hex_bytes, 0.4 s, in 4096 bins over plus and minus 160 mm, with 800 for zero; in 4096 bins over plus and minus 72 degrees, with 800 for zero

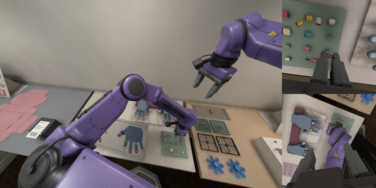R 266 283 293, 0 100 -1, 37 0 -93, 60. L 238 640 247, 0 100 1, 15 -1 99, 12. Base. Camera 706, 0 73 69, 100 0 0

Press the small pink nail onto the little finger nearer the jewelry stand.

8008008008008008005C9C7295D70D7BC7FA8AEE70800800800
